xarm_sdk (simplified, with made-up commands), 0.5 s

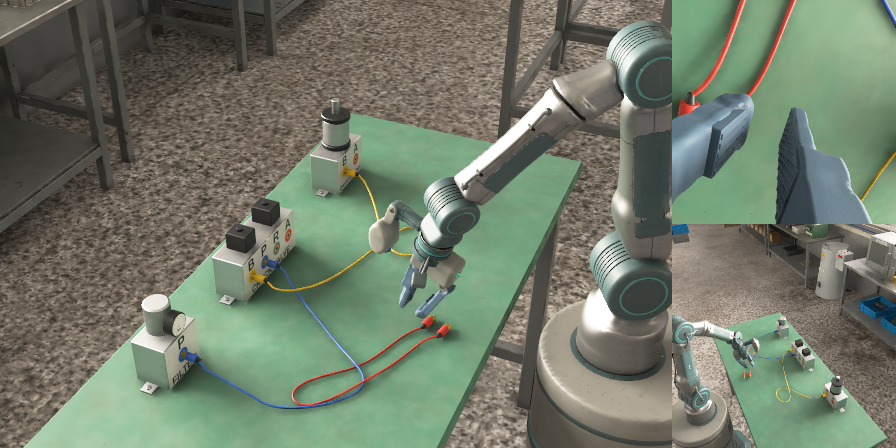R 366 199 71, 30 -1 -95, 95 -3 30, 23. Base. Camera -301 1374 1180, 47 -67 -57, -82 -57 -1
arm.set_servo_cartesian([365.7, 198.5, 71.2, 162.2, 0.3, 88.2])
arm.set_gripper_position(214)
base.move(0.0, 0.0, 0.0)

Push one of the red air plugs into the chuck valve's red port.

arm.set_servo_cartesian([361.5, 195.9, 57.7, 162.2, 0.3, 85.8])
